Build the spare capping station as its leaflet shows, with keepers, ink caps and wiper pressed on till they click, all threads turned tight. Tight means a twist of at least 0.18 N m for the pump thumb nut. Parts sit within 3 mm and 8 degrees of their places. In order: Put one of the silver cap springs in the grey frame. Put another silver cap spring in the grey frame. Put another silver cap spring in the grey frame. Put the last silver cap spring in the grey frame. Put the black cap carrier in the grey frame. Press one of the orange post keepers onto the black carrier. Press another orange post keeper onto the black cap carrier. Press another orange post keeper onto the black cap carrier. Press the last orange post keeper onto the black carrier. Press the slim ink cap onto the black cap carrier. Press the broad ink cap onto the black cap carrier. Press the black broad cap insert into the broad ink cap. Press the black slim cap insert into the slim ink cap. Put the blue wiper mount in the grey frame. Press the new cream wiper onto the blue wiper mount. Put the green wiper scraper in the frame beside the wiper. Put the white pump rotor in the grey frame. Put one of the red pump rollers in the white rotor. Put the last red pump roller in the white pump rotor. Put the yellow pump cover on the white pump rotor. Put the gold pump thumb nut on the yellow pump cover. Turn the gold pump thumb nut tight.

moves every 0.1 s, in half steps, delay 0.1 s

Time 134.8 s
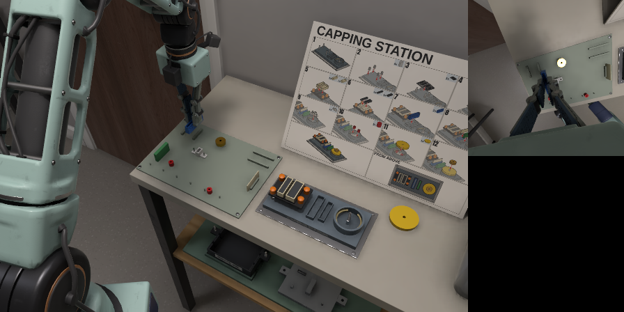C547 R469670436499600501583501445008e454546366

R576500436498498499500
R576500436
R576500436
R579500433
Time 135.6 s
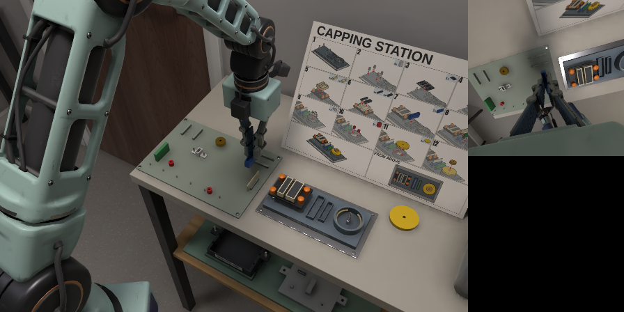C547 R503670408499600501584501446008e468542352

R576500434
R576500436
R575502440
R567506446
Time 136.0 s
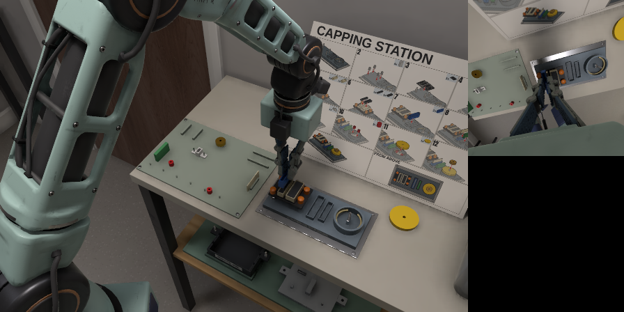C547 R520670394499600500584501446008e476542346

R555514453
R533526472
R513534489
R502532499501500498500
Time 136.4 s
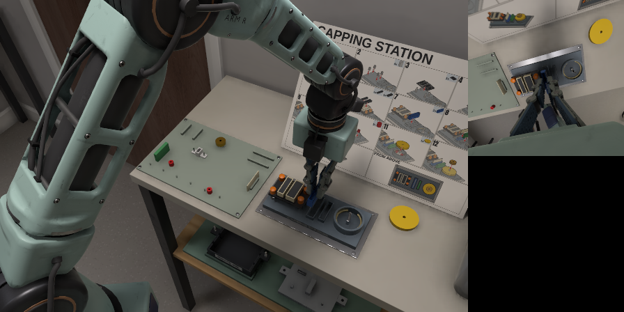C547 R530675385499600500584501446008e481545345

R500522500
R500512500
R500506500
hold
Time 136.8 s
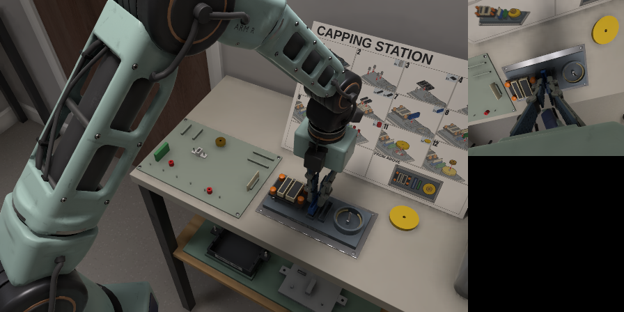C547 R531679385500600500584501446008e482547346

hold
R500500500
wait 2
R500504500
R500508500
R500508500
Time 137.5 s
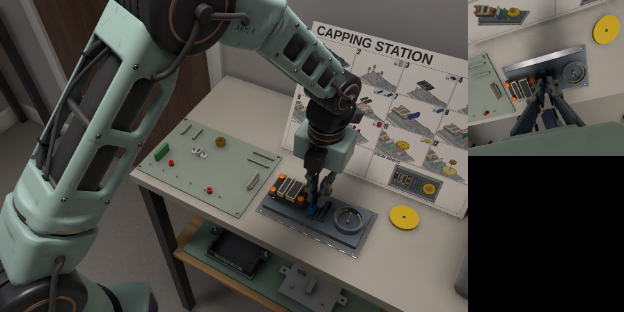C547 R530680385500600500584501446008e483547346

R500506500
R500504500
hold
hold
